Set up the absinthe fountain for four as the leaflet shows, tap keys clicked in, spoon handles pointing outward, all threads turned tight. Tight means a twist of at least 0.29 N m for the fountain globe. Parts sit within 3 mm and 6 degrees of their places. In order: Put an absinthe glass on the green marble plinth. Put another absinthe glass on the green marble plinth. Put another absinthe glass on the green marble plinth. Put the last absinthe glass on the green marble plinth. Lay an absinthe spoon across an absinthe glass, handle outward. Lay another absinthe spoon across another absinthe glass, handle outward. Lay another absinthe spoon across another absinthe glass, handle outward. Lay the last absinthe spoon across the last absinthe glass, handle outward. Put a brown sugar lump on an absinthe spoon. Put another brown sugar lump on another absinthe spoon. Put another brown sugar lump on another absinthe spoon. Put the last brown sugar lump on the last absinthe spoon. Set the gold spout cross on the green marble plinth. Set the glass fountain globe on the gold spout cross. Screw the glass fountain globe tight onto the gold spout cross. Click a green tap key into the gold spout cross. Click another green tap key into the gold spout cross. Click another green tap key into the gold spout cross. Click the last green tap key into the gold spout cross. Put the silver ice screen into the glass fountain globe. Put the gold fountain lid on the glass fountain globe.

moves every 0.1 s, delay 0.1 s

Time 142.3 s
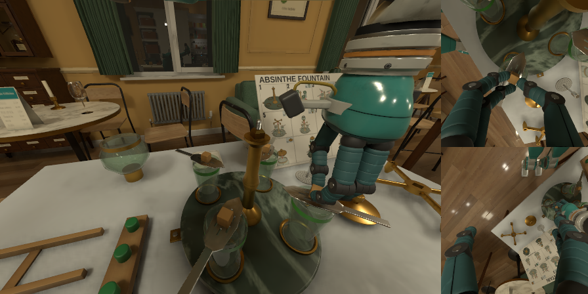C530 R585461254500600499409501541126t500425646i512574647m488574647e621437199 L536541290500600500517500599005t500512645i512485647m488496646e466472314 E525530

hold
L500501500i500504499
Lt500499500i500501500
L500500500t500501500i500499500m500499500
L500497500t500502500i500498500m500497500
L500490501500499500500t500504500i500497500m500496500
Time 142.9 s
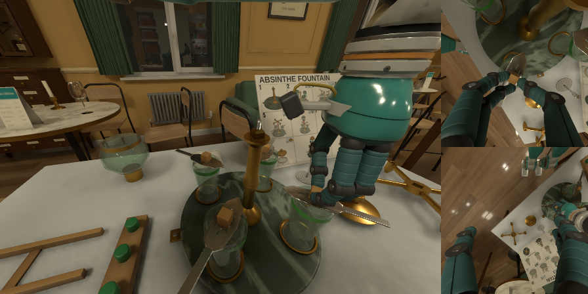C530 R585461254500600499409501541126t500425646i512574647m488574647e621437199 L536540289500600500517500599007t500513646i512484647m488495646e466472314 E525530

L499483504t500505500i500496500m500495500
L497483514500496500500t500512500i500489500m500483501
L494487527500492500500i500492500m500483501
L489494539500488500500i500495500
L485499546500485500500
